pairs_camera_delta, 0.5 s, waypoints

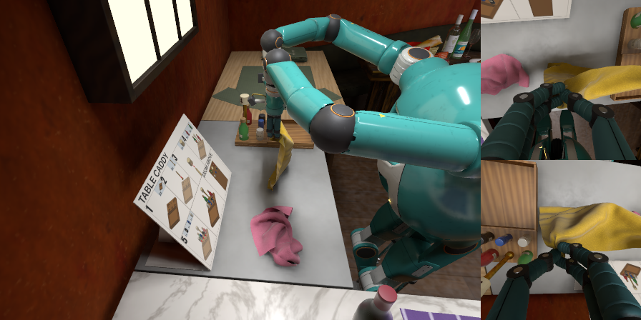R 113 -191 1033, 5 84 54, 1 54 -84, 0, tips 0 -8 145, 12 3 147, -12 -3 145. L 111 -86 896, 5 75 66, 24 -66 72, 0, tips 0 7 145, 12 -2 146, -12 -3 146. Base. Camera 711, -4 -79 -61

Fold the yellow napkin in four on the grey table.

R: position x=-15 y=-63 z=-56 rotation rx=+4.2 ry=+6.1 rz=+3.8 grip=+1 thumb thumb_x=+0 thumb_y=+15 thumb_z=-8 index index_x=+0 index_y=-14 index_z=-6 middle middle_x=+0 middle_y=-8 middle_z=-5 | L: position x=-34 y=-49 z=-72 rotation rx=-4.1 ry=-5.0 rz=-3.8 thumb thumb_x=+0 thumb_y=-14 thumb_z=-7 index index_x=+0 index_y=+9 index_z=-5 middle middle_x=+0 middle_y=+10 middle_z=-5
